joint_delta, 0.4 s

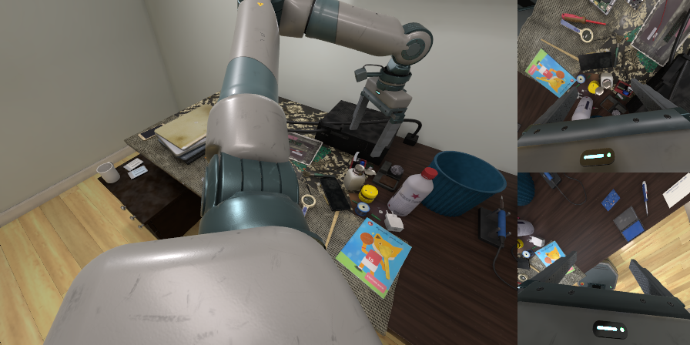R joints 103 13 -87 82 -79 97 -109, 628 5 311, 0 0 -100, 0 -100 0, 128. L joints -17 110 13 109 106 -79 23, 467 543 248, 0 0 -100, 0 100 0, 128. Torso joints 671. Camera 66 82 637, 9 68 -73, 99 -14 0

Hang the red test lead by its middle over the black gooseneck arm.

R500498500499500501500500 L537474478497486475475484
